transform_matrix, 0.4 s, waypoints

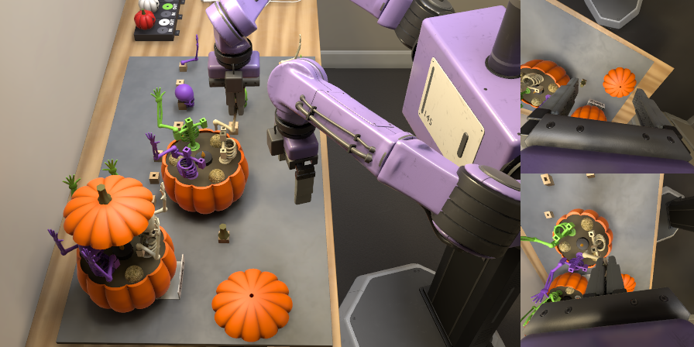R 482 -196 279, 1 -1 -100, -97 23 -1, 7. L 424 17 292, 0 0 -100, 0 100 0, 94. Base. Camera 638 666 1100, -15 -63 -76, -97 25 -2
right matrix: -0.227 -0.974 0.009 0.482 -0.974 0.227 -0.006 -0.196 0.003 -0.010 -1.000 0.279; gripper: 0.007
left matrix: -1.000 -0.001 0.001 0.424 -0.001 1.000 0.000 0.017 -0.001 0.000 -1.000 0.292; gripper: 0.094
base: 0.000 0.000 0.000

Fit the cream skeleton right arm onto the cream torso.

right matrix: -0.222 -0.975 0.005 0.479 -0.975 0.222 0.003 -0.158 -0.005 -0.004 -1.000 0.264; gripper: 0.006
left matrix: -1.000 -0.001 0.001 0.424 -0.001 1.000 0.000 0.016 -0.001 0.000 -1.000 0.292
